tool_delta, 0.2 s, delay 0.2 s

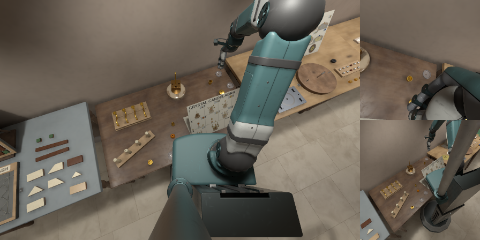R 231 628 572, -6 90 -42, 13 43 89, 0, tips 16 42 123, 25 51 126, 5 50 125. Base. Head 0 69. Camera 1014, 0 93 37, 100 0 0

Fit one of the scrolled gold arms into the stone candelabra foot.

R502504501500500500500t500501500i499498500m501500500 B570506600 E500499
